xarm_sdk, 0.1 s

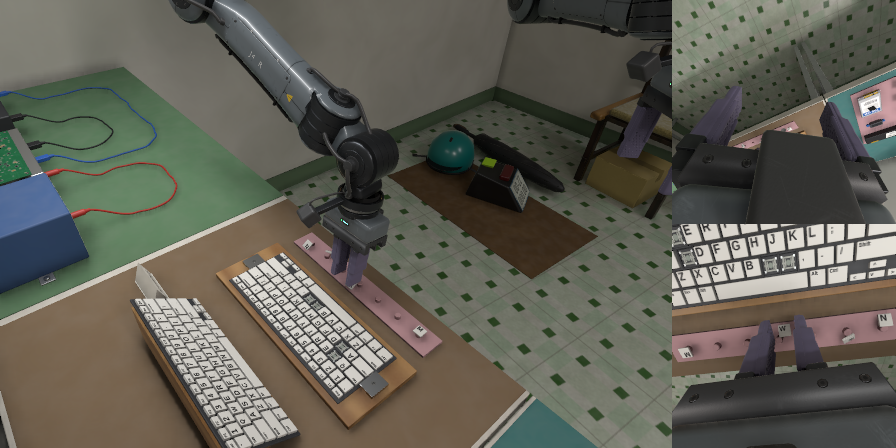R 201 -300 33, 1 -15 -99, -100 -5 0, 25. L 462 9 248, 1 -10 -100, 77 -63 7, 94. Base. Camera 595 -657 569, -59 50 -63, 63 77 2
right.set_servo_cartesian([200.5, -300.4, 32.8, -179.9, -8.8, -87.0])
right.set_gripper_position(226)
left.set_servo_cartesian([462.2, 9.0, 247.9, 176.1, 4.0, 50.6])
left.set_gripper_position(850)
base.move(0.0, 0.0, 0.0)

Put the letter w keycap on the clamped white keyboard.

right.set_servo_cartesian([201.9, -300.2, 25.8, -179.9, -8.8, -87.0])
left.set_servo_cartesian([462.2, 9.3, 247.8, 176.1, 4.0, 50.6])
base.move(-0.1, 0.0, 0.0)
